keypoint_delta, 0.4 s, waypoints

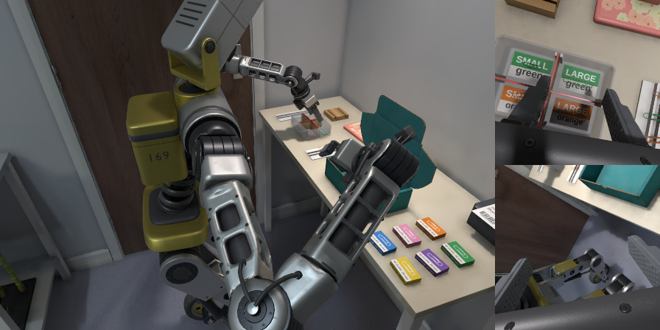R 193 435 589, -5 61 79, 79 51 -34, 110. L 244 637 1230, 49 85 19, 35 1 -94, 60. Base. Camera 720, -2 58 82, 100 4 0

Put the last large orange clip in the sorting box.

R500500500 L481520332522484522508485516 B500500500
